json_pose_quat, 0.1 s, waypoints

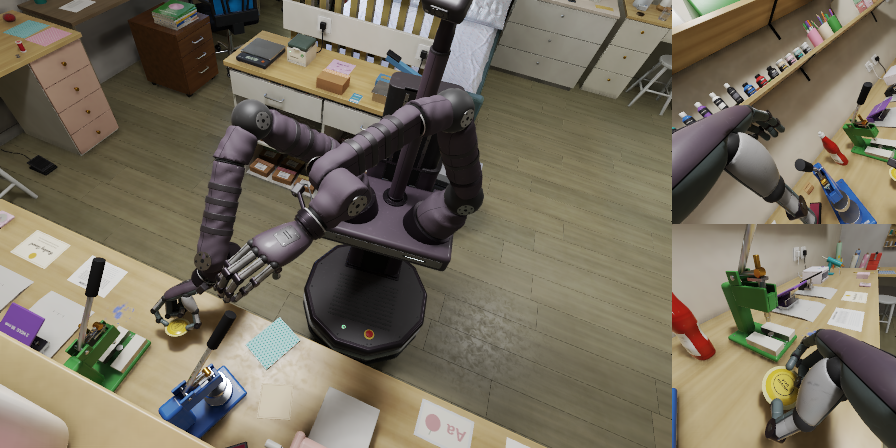R 639 -483 46, 62 9 -78, 14 -99 -1, 27, tips 15 12 122, 15 73 123, 6 35 70, -9 34 61, -22 33 56. L 615 -246 402, 41 -30 -86, -69 51 -51, 114, tips 15 24 137, 21 -109 141, 4 -109 140, -13 -110 136, -28 -111 118. Camera 938 -40 1050, -62 -10 -78, -27 96 9
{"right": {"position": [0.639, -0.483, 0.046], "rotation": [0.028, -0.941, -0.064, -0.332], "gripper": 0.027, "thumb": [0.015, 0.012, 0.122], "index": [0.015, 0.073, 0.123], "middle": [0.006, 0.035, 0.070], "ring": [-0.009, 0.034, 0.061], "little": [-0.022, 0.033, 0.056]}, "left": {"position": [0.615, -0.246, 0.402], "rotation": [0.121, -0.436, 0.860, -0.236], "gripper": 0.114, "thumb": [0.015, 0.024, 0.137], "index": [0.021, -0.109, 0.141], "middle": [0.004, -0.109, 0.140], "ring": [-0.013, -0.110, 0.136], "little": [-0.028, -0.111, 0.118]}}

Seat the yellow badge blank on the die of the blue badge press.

{"right": {"position": [0.655, -0.428, 0.054], "rotation": [0.050, -0.935, -0.125, -0.329], "gripper": 0.012, "thumb": [0.015, 0.017, 0.121], "index": [0.015, 0.067, 0.121], "middle": [0.006, 0.036, 0.066], "ring": [-0.009, 0.035, 0.058], "little": [-0.022, 0.034, 0.053]}, "left": {"rotation": [0.118, -0.436, 0.859, -0.239]}}
